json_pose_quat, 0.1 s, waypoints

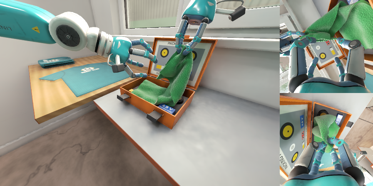R 503 -142 213, -6 23 -97, -29 93 24, 0, tips 0 -4 122, 13 0 125, 0 10 123, -7 0 125. L 496 -23 173, 31 -85 -42, -53 21 -82, 71, tips 0 42 123, 42 0 123, 0 -42 123, -42 0 123. Base. Head 0 33. Camera 167 0 261, 84 0 -55, 0 -100 0
{"right": {"position": [0.503, -0.142, 0.213], "rotation": [0.011, 0.151, -0.981, -0.118], "gripper": 0.000, "thumb": [0.000, -0.004, 0.122], "index": [0.013, 0.000, 0.125], "middle": [0.000, 0.010, 0.123], "ring": [-0.007, 0.000, 0.125]}, "left": {"position": [0.496, -0.023, 0.173], "rotation": [0.026, 0.323, -0.779, 0.538], "gripper": 0.071, "thumb": [0.000, 0.042, 0.123], "index": [0.042, 0.000, 0.123], "middle": [0.000, -0.042, 0.123], "ring": [-0.042, 0.000, 0.123]}, "base": [0.000, 0.000, 0.000], "head": [0.001, 0.576]}

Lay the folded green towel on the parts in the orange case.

{"right": {"rotation": [0.012, 0.152, -0.981, -0.120], "thumb": [0.000, 0.021, 0.101], "index": [-0.028, 0.000, 0.089], "middle": [0.000, -0.029, 0.089], "ring": [0.030, 0.000, 0.087]}, "left": {"position": [0.497, -0.047, 0.165], "rotation": [0.026, 0.325, -0.778, 0.537], "thumb": [0.000, 0.043, 0.123], "ring": [-0.043, 0.000, 0.123]}, "base": [0.000, 0.000, -0.001], "head": [0.003, 0.576]}
